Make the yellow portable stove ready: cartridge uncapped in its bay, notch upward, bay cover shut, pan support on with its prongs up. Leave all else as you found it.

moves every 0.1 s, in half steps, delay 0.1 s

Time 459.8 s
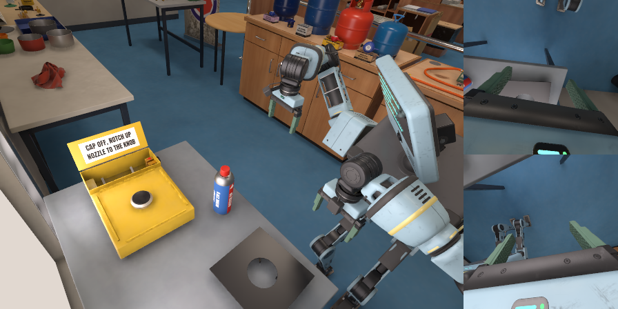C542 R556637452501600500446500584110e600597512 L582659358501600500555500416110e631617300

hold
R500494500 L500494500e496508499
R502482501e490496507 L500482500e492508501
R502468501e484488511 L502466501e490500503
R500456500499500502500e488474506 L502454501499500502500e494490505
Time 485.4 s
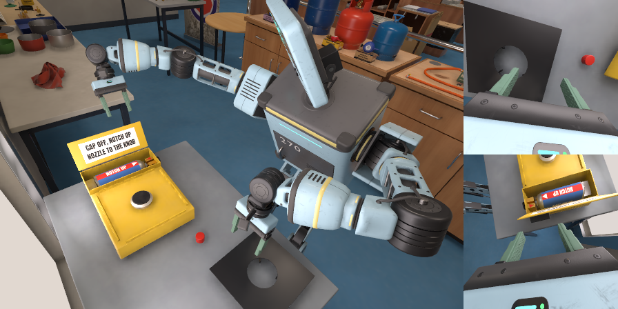C542 R403644463536581454421501439067e458607504 L522674350486598487431500572086e596604323

R505510494 L498518499
R510518490 L498534499
R514524485 L500548500
R516530482498500499500 L500558497
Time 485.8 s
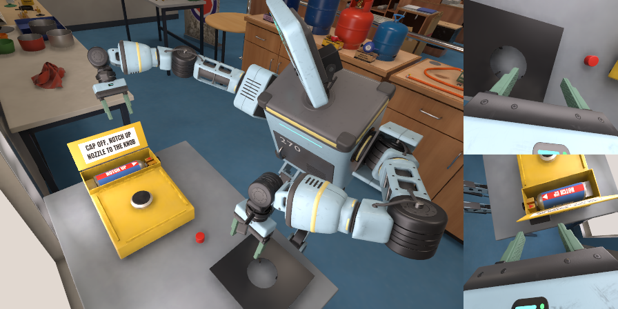C542 R405648460536581454421501439067e459608508 L522681350486598487431500572086e595608322

R519534479 L498558499e491524498
R516532482 L498550499
R513526487 L500540500
R507516490 L500526500
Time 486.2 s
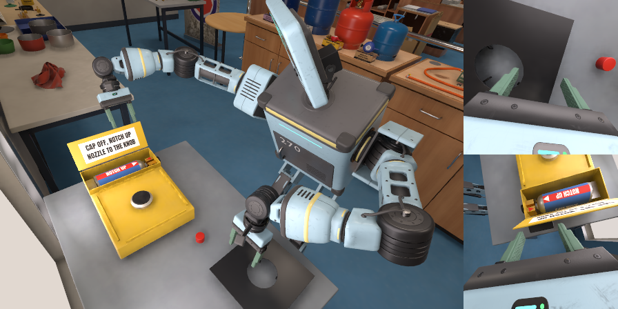C542 R409655456536581454421501439067e460610512 L522693350486598487431500572086e593613322

R505510494500500500481 L500516500500500500460
R502506497 L500506500500500500460
L500502500500500500460
L500500500499500502460
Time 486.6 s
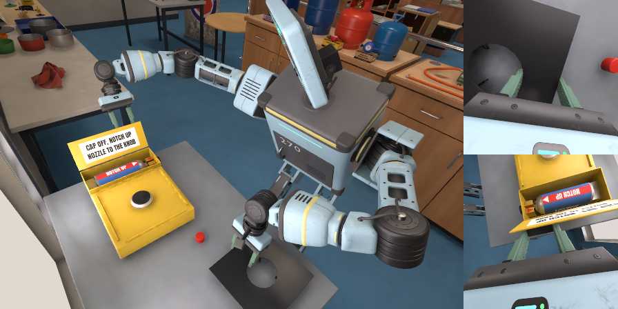C542 R409656455536581454421500439050e460611512 L522695349487598487431500572065e593614322

R503502500501500498497 L500500500499500502490
L500500500500500500490
L500500500500500500490
hold
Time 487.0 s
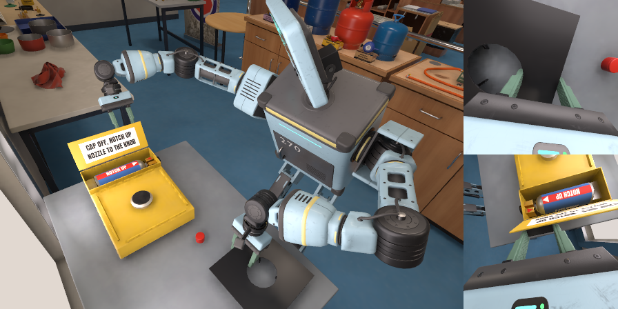C542 R409656455536581454421500439050e460611512 L522695350486598487431500572065e593614322

hold
hold
R508498496502500501500
R513494490503500502500
R519490479508500503500 L500496500
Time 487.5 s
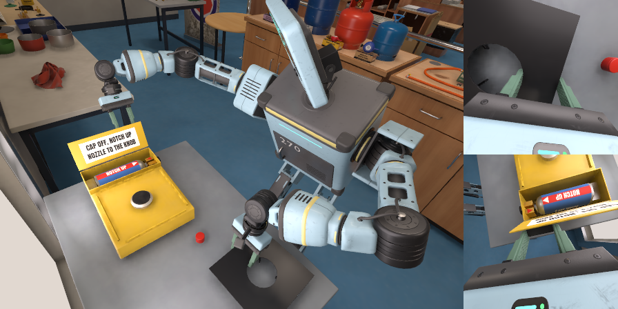C542 R410655454534582455421499439050e460610513 L522695350486598487431500572065e593614322

R527486468511500506500 L500494500
R534486458512500507500 L501490498
R538490454514502508500 L501488498
R538496454514502508500 L500484500
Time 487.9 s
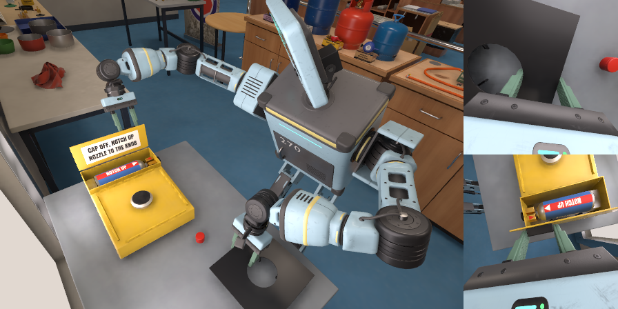C542 R417652445528589464421500439050e461606514 L522693349486598487431499572065e594614322

R538502454513500510500 L500480500
R536510452513500510500 L500476500
R535518454514500508500 L502474501
R533526457513500510500 L502472501
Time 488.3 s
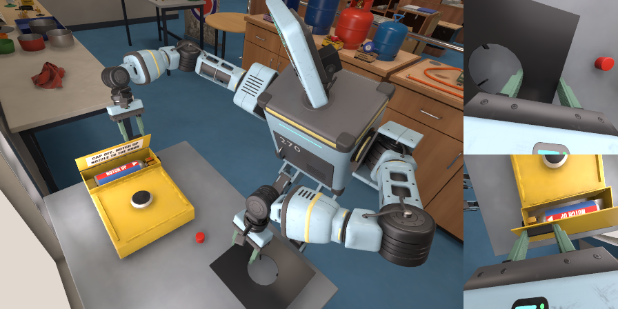C542 R424655436522594473421501439050e461603510 L522689350486598487431499572065e594611322

R530534460513500510500 L500470500
R528540466513500510500 L500468500
R525544471513500510500 L501468498
R520544477511500509500 L503470500498500499500e505476504
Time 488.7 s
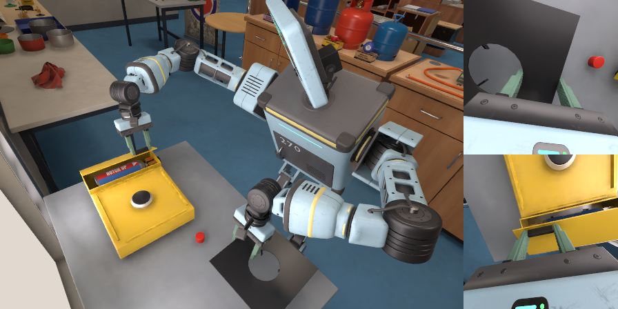C542 R430664429514598483421501439050e460600504 L522682349486598487431500572065e595608322

R515540484510500507500 L502474501
R510530490506500505500 L500476503
R506522495505500504500 L500478500
R504516498503500502500 L501484498
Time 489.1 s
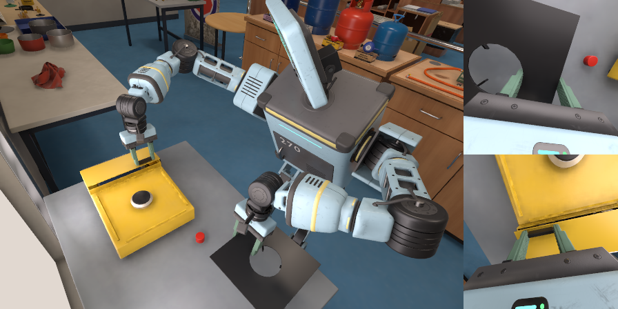C542 R432671426509599490421500439050e460600500 L522677350486598487431500572065e596605322

R504512498502500501500 L501488498
R503508500 L500490500
R503504500500500500500
hold
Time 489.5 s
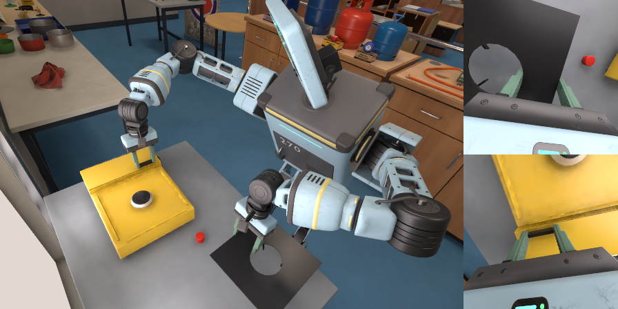C542 R432673426507599491421500439050e459600499 L522675350486598487431500572065e596604323

hold
L503498500
hold
R500500500500500500500
L500498500
hold
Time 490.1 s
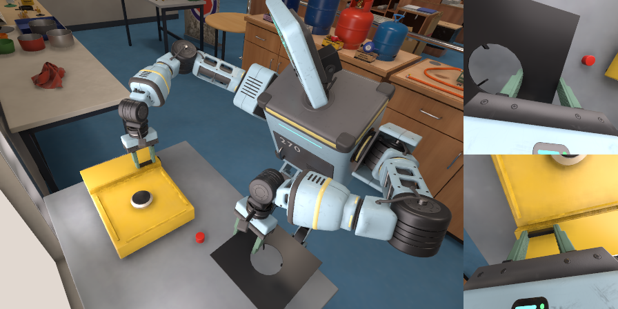C542 R432673426507599491421500439050e459600499 L522675350486598487431500572065e596604322

hold
R500500500500500500512
hold
hold
hold
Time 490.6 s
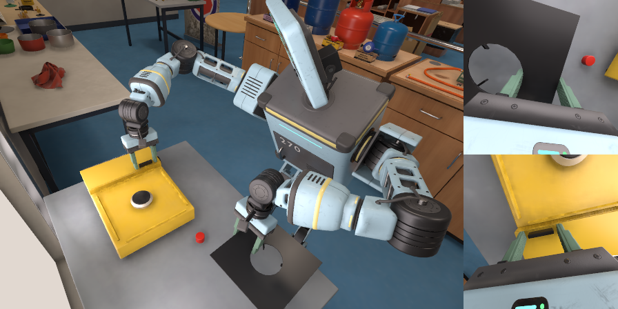C542 R432674425507599492421500439062e459600498 L522675349486598487431500572065e596604322

R500498503
R502490501498500499500 L498492503502502504500
R502480501 L494484511504504511500
R503464500498502499500 L487472520511510521500
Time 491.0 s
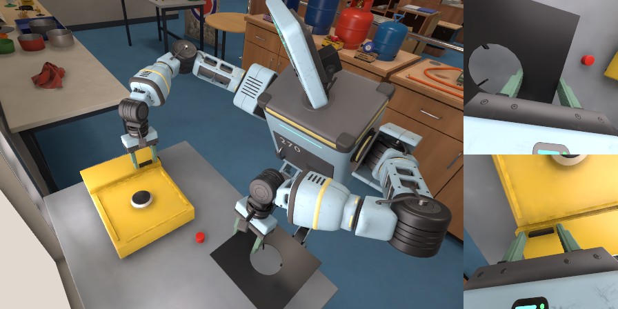C542 R432672426508599491421500439062e460600499 L521674350483598489432497573065e598604322

R507446498497506498500 L480458530517514533500
R520434493492516494500 L476446537522516544500
R536432490487528487468 L474438543525518549500
R550434488481538483500 L474432548526520552500e556524483
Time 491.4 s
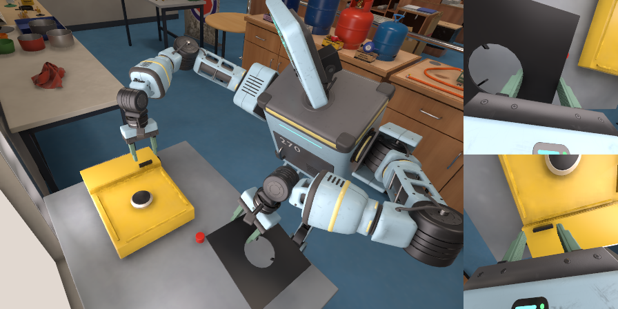C542 R437658425511598484414501449061e462596504 L516663358452587509448464577065e610609317

R558440487477544477500 L472430547524520554500e552528484
R564442486475548473500 L474430548523518555500e543536487
R565442484476548469500 L475430546523518555500e536540490
R566440483477548465500 L476426545523518555500e523544493
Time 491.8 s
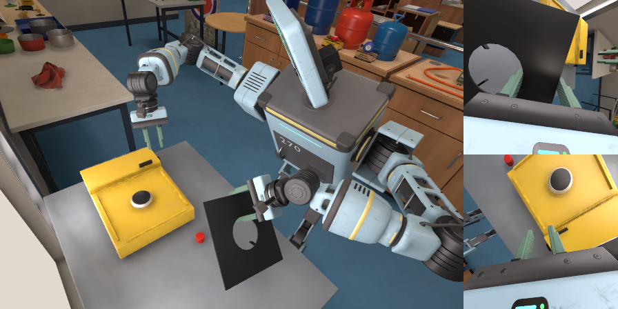C542 R448647422518592464403510477030e465597516 L510650368426561529476437574065e619616315

R565440484478546463500 L477426543523516555500e512554494
R564440486479544461500 L480428543523514555500e500566497
R564438486479542459500 L482426544522514557500e489588501
R564438486481538455500 L483424542522514557500e473612512
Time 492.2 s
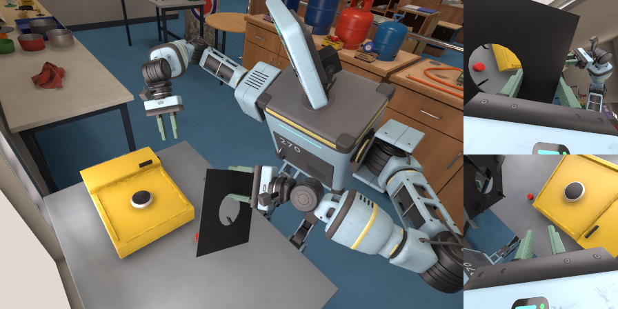C542 R465631418526576440409540510030e468602525 L505631379413514547520423560065e619631314

R562438485482536454500 L484426541523512558500e461630525
R562438485482534451500 L485428539523510558500e448634541
R563438487483532449500 L488428536523508558500
R559442489484528452500 L490432533523508553500
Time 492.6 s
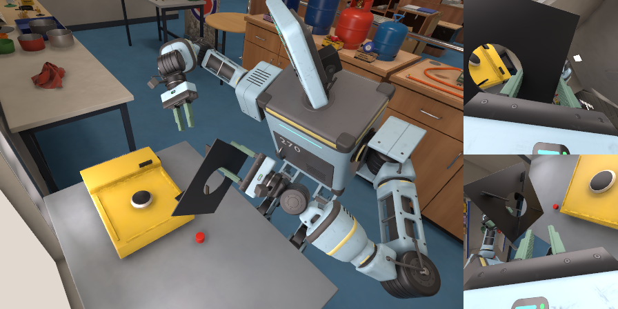C542 R478618415532556424434571524030e471606531 L502615387421468553558431544065e608658322

R552448492486522456500 L494440528522506547500
R538460494490516467500 L496456522516504535500
R524476495493510480500 L497472513510502523500
R511488499496504489500 L500484507505502514500
